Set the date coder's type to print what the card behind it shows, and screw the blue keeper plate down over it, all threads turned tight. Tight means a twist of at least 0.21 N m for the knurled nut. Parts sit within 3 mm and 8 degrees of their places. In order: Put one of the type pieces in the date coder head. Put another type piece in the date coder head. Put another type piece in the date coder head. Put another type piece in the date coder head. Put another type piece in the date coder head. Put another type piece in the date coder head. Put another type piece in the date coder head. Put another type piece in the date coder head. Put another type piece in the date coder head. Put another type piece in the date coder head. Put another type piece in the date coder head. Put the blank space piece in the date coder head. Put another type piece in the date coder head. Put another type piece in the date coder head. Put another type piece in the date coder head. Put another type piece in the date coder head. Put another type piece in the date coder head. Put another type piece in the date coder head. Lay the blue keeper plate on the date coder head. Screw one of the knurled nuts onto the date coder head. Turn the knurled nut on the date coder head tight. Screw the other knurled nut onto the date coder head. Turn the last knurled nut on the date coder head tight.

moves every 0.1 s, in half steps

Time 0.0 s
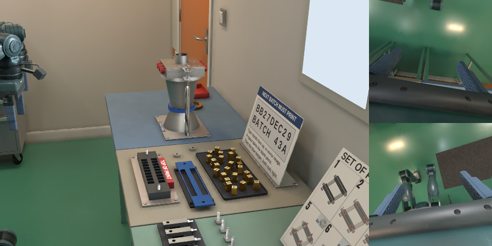C522 R381617541500600500516500401110e343575478 L357625620500600500483500599110e320584685

hold
R500498500 L500498500
R500490500e500490500 L500490500e500490500
R500480500e500478500 L500480500e500478500
R500470500e500470500 L500470500e500470500
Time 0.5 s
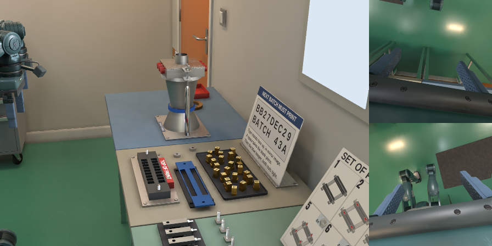C522 R381615541500600500516500401110e343573478 L357622620500600500483500599110e320581685

R500464500e500464500 L500464500e500464500
R500456500e500460500 L500456500e500458500
R500448500e499456503 L500448500e499456498
R500452500e499458503 L500452500e499458498
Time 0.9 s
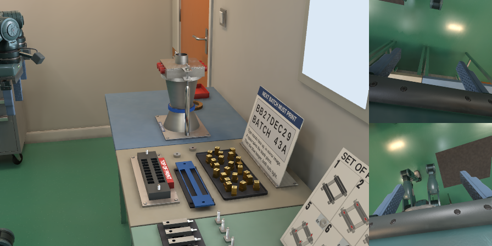C522 R381605540500600500516500401110e343564478 L357612620500600500483500599110e320572684

R500462500e500462500 L500460500e500462500
R500462500e500462500 L500462500e500462500
R500462500e500462500 L500464500e500462500
R500464500e502462499 L500464500e500462500
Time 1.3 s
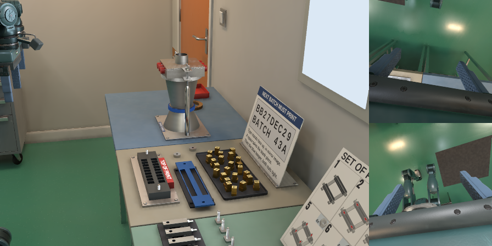C522 R381597540500600500516500401110e343555478 L357604620500600500483500599110e320564684

R500462500e502460499 L500462500e500460500
R500460500e500458500 L500460500e500460500
R500460500e500458500 L500460500e500460500
R500460500e500460500 L500460500e500460500
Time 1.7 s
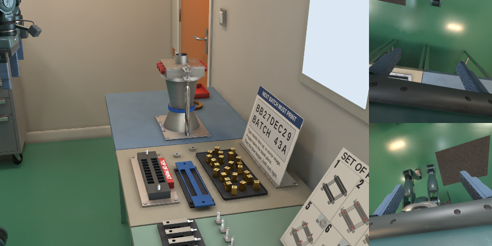C522 R381588540500600500516500401110e343546478 L357596620500600500483500599110e320555684

R500462500e500460500 L500462500e500460500
R500460500e500460500 L500460500e500460500
R500462500e500460500 L500460500e500460500
R500460500e500460500 L500460500e500460500
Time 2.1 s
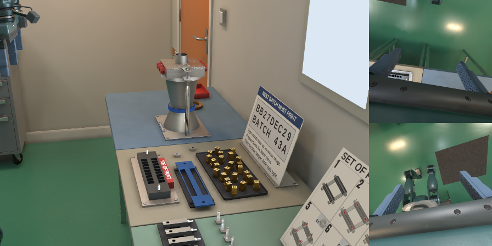C522 R381578540500600500516500401110e343537478 L357586620500600500483500599110e320546684

R500460500e500460500 L500462500e500460500
R500458500e500460500 L500458500e500460500
R500462500e500462500 L500462500e500462500
R500464500e500462500 L500464500e500462500
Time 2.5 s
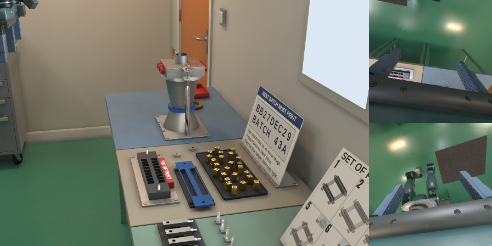C522 R381569540500600500516500401110e343528478 L357577620500600500483500599110e320537684

R500462500e500462500 L500462500e500462500
R500462500e500462500 L500460500e500462500
R500464500e502462499 L500462500e500462500
R500468500e502462499 L500470500e501462502
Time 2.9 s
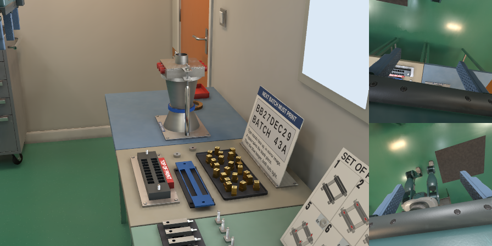C522 R381561540500600500516500401110e343520478 L357568620500600500483500599110e320528684

R500478500e501468497 L500480500e501470502
R500490500e501484497 L500488500e501484502
hold
hold
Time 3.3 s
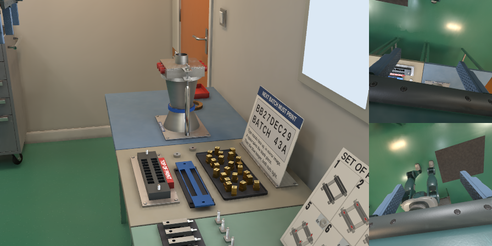C522 R381558541500600500516500401110e343516478 L357565620500600500483500599110e320524685

hold
B504499497
B510496492
B518493486
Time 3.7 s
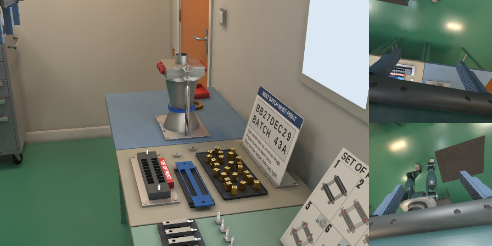C522 R381558540501600500515500401110e344516477 L358565619500600500484500599110e324524684

B526490479
B534488473
B541485468
B546483464
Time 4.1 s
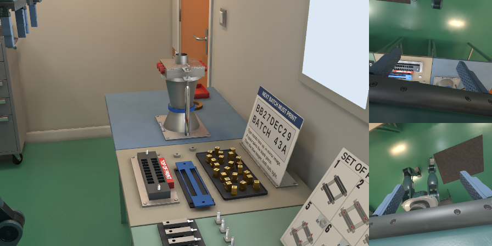C522 R394558528501600500507500400110e351516469 L377565610500600500492500600110e347524677

B551480460
B555478457
B558477454
B561476451
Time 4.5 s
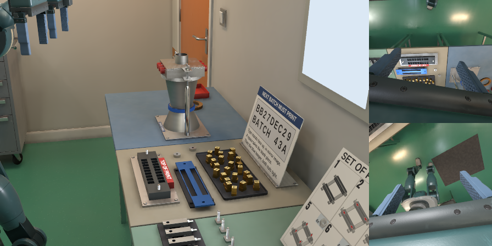C522 R413558508501600500494500400110e362516455 L407565590500600500506500600110e386524662

B562475449
B563474449
B563474449
B563475450
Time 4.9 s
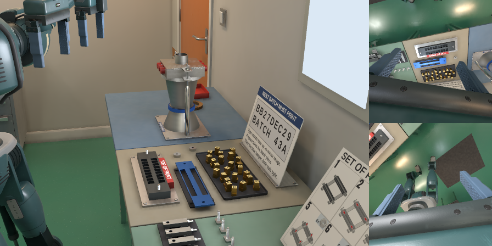C522 R428558484500600500480500402110e372516436 L434565567500600500519500598110e428524637

B560477452
B557478455
B553479458
B548481461
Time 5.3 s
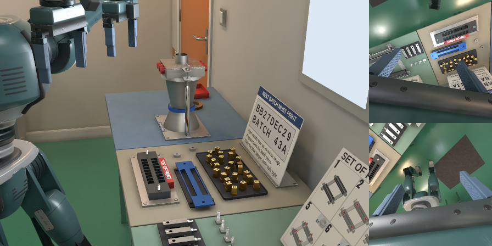C522 R441558457500600500466500406110e378516418 L459565538500600500533500594110e462524609

B543483466
B537486471
B529489476
B522492482
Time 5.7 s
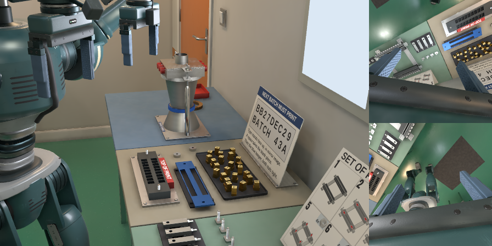C522 R448558435500600500456500410110e381516406 L475565514500600500544500590110e482524588

B515495489
B507498495
R499498503
hold
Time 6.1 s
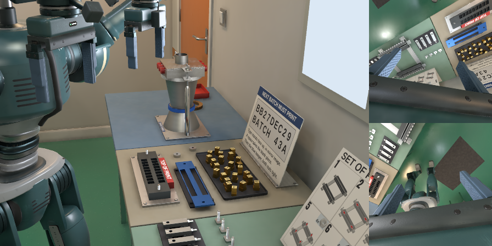C522 R449558431500600500454500411110e381516403 L478565509500600500546500589110e487524583

hold
hold
L508504509500488500500
L517508525500474500500
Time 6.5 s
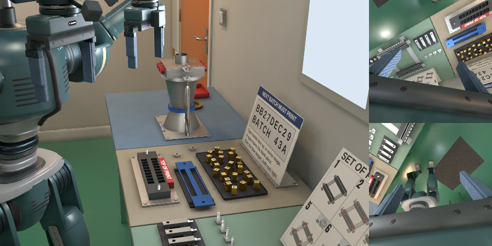C522 R449558431500600500454500411110e381516404 L478566510500600500542500591110e486524584

L530516547500452500500
L544522567500430500500e485526569
L554528584500412500500e478534582
L561532597500400500500e474546587
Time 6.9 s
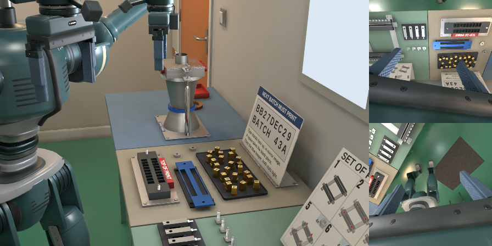C522 R449558431500600500454500411110e381516404 L487570524500600500492500600110e484530598

L563532600500398500500e472552579
L563532597502396499500e472556572
L563534597503394501500e473558562
L565534601503394501500e472560556
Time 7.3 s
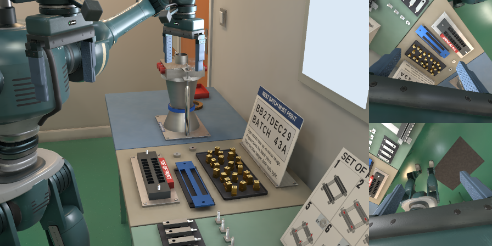C522 R449558431500600500454500411110e381516404 L501578546500600500423500564110e477543615

L565532601502394499500e471560549
L564532599502396499500e474554538
L566532598502396499500
L566532598502396499500
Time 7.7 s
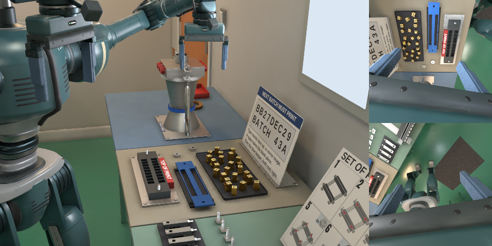C522 R449558431500600500454500411110e381516404 L516585568499600500401499488110e472556624

L566532598502396499500
L565532601502394499500
L564532599502394499500
L565532596502398499500
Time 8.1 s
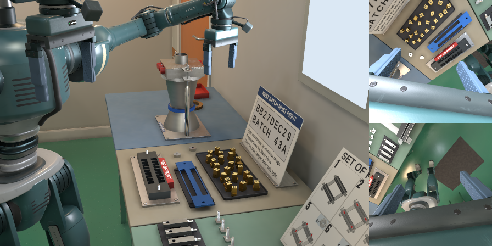C522 R449558431500600500454500411110e381516404 L530593590499600499440499420110e469562627

L561530589502406499500
L551524577502420499500
L537514552502444499500
L524508533502466499500
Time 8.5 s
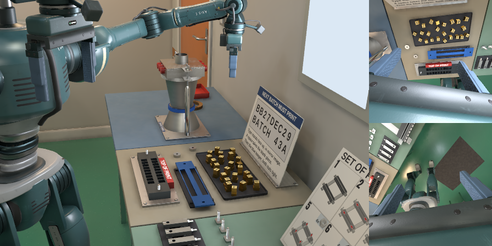C522 R449558431500600500454500411110e381516404 L540598607499600499496499400110e470562626

L512502514502484499500
hold
hold
hold
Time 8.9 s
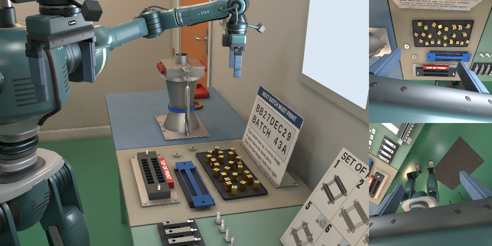C522 R449558431500600500454500411110e381516404 L542599609499600500503500400110e471562625

L501506502501502497460
L499514503501502497460
L496526505500504500460
L494538506500506500460
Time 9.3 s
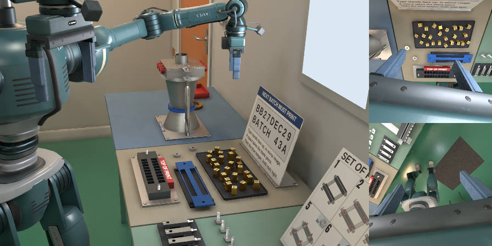C522 R449558431500600500454500411110e381516404 L542601609501600500502500400092e470563626

L492554507500508500460
L492568509500510500460
L492582509500510500460
L492592509500508500462
